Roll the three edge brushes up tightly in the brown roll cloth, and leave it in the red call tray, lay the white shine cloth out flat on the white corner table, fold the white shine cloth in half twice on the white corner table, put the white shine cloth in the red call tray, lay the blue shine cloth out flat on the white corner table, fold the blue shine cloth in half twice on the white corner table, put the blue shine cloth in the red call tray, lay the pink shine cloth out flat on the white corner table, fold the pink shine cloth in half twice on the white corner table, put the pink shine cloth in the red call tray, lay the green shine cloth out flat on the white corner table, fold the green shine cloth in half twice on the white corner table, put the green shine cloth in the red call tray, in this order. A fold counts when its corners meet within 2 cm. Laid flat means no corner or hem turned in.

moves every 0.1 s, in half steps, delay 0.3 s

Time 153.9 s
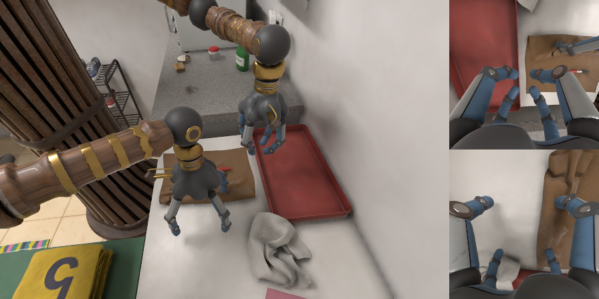C547 R480637318501599486567509574165t500408679i593500679m500592679r408500679e393547271 L523614358495599486437486424040t500530679i530500679m500470678r471500679e480550461

R500500496
R500500494m499500499
R499500492
R499500492
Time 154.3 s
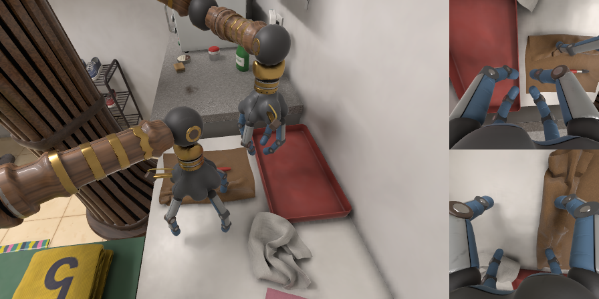C547 R480637318501599486567509574165t500408679i592500679m501592679r408500679e393547271 L523614358495599486437486424040t500530679i530500679m500470678r471500679e480550461

R499500492
R501500490i499500501m500501501
R501502488
R499502490
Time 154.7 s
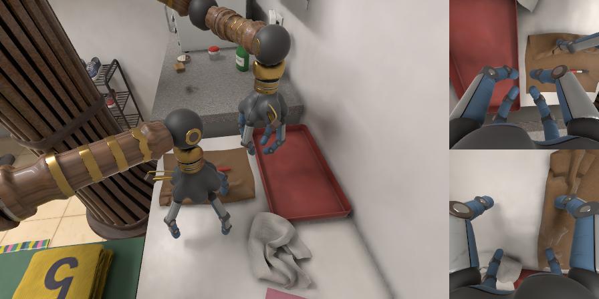C547 R480637316501599487567509574165t500408679i592500679m500592678r408500679e392547270 L523614357495599486437486424040t500530679i530500679m500470678r471500679e480550461

R499502490
R499504490498500498500
R499504490
R499502492
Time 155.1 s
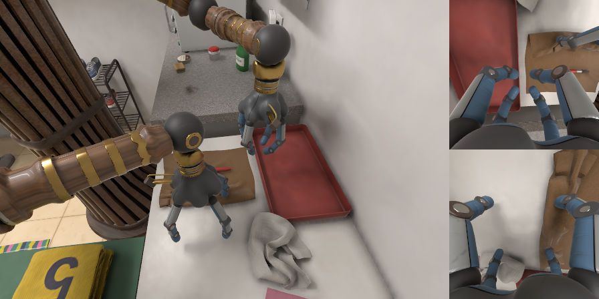C547 R480637313501599487567509574166t500408679i593500679m500593679r408500679e392547269 L523614358495599486437486424040t500530679i530500679m500470678r471500679e480550461

R500502494m499499500
R500504496
R498504496i497501500
hold
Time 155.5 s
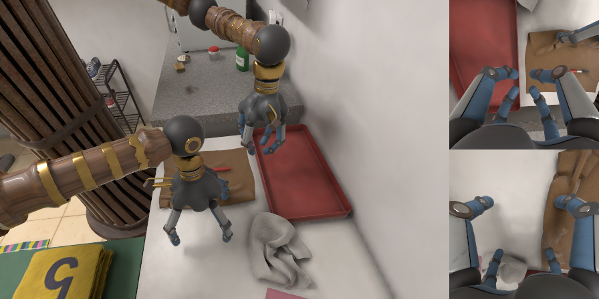C547 R481637311501599487567509574166t500408679i593500679m500593679r408500679e391546269 L523614357495599486437486424040t500530679i530500679m500470678r471500679e480550461

R498502500m501500500
hold
hold
hold
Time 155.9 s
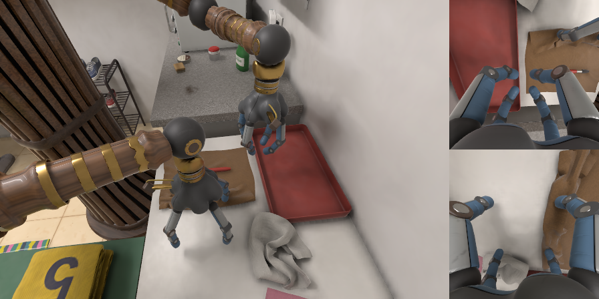C547 R481637310500599487567509574165t500408679i592500678m499592679r408500679e391546269 L523614358495599486437486424040t500530679i530500679m500470678r471500679e480550461

Ri499501501
hold
Ri500501501
Ri501501501
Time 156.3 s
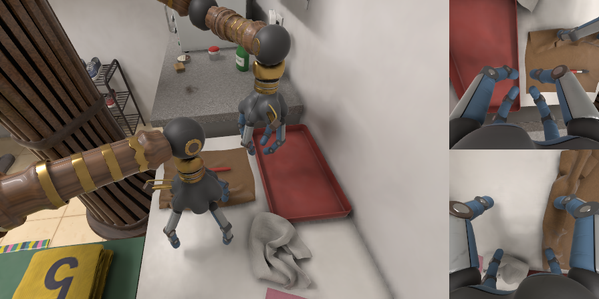C547 R481637310501599487567509574165t500408679i591500679m500592679r408500679e391546269 L523614357495599486437486424040t500530679i530500679m500470678r471500679e480550461

hold
Ri502500500
hold
Ri501500499
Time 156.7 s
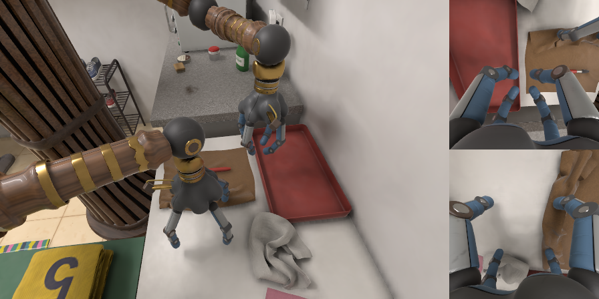C547 R481637310501599487567509574165t500408679i591500680m500592679r408500679e391546269 L523614357495599486437486424040t500530679i530500679m500470678r471500679e480550461

Rm499500500
hold
hold
Ri501499500
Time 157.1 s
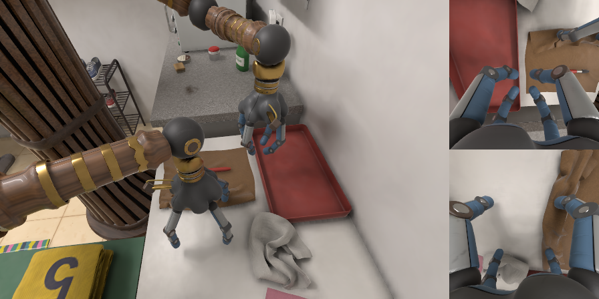C547 R481637310501599486567509574165t500408679i592500679m500592679r408500679e391546269 L523614358495599486437486424040t500530679i530500679m500470678r471500679e480550461

hold
hold
hold
hold
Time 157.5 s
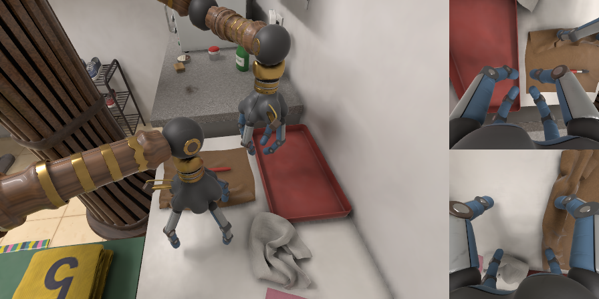C547 R481637310502599486567509574165t500408679i592500679m500592679r408500679e391546269 L523614357495599486437486424040t500530679i530500679m500470678r471500679e480550461

R498488502496500498500
R498478502494500498500
R498474502494500498500i499500500
R498476504494500498500e514484499
R499484510494500498500
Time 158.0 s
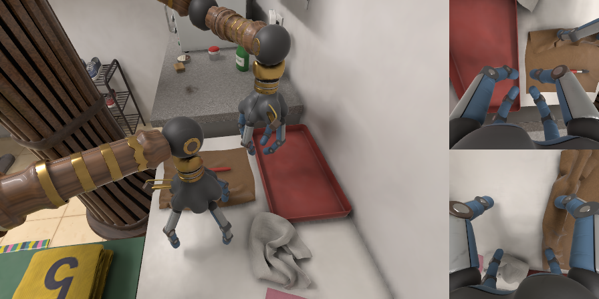C547 R481636310502599485567510574165t500408679i593500679m500592679r408500679e391545268 L523614357495599486437486424040t500530679i530500679m500470678r471500679e480550461

R501490516494502498500
R504494526494504498500
R505494536496504498500
R508494546496506498500
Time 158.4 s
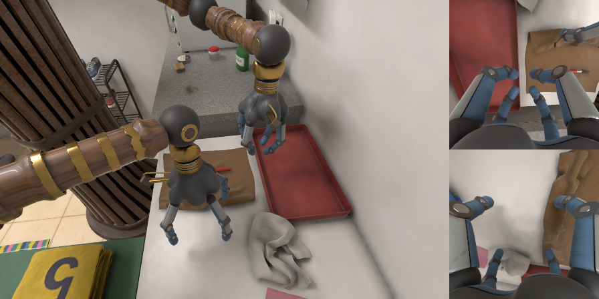C547 R481632311503598480567512573165t500408679i592500679m500592679r408500679e393543268 L523614357495599486437486424040t500530679i530500679m500470678r471500679e480550461

R508494550494508498500
R508496556494508498500
R509498559496508496500e543506535
R511498561496508496500
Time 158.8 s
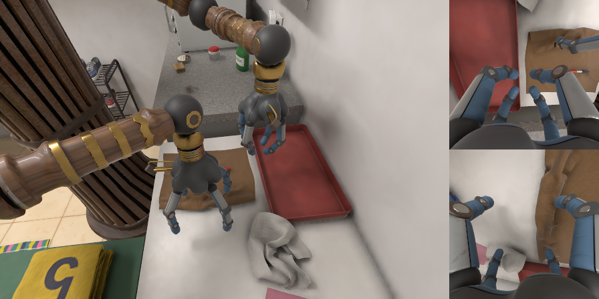C547 R482631319504597477570514570165t500408679i592500679m499592679r408500679e399545273 L523614357495599486437486424040t500530679i530500679m500470678r471500679e480550461

R511496559496508498500
R509496557496508498500
R508496552496506496500
R508498546498506498500
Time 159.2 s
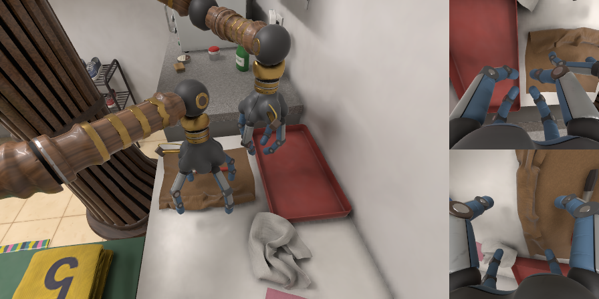C547 R485630331504596473575515564165t500408679i592500679m499592679r408500679e408547281 L523614358495599486437486424040t500530679i530500679m500470678r471500679e480550461

R505500540498506498500
R504500530
R502498520
R501502512
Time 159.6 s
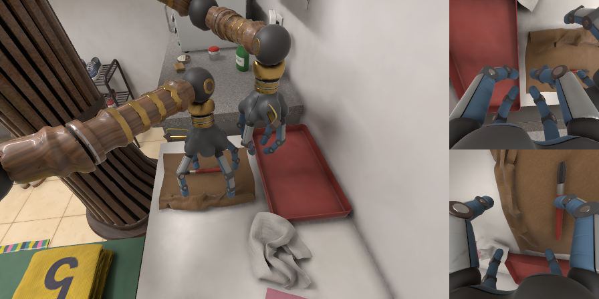C547 R487630342503595470579516560165t500408679i592500679m499592679r408500679e414549288 L523614358495599486437486424040t500530679i530500679m500470678r471500679e480550461

R498510506
R498520504
R498524504e505506510
R498526504e505506510
